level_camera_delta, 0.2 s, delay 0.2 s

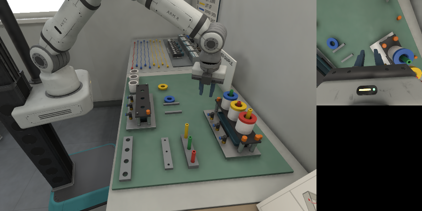R 178 365 571, 8 98 19, 91 0 -41, 27. Base. Camera 1302, -2 59 80, 100 3 0

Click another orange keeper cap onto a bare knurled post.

R595510530508548493500
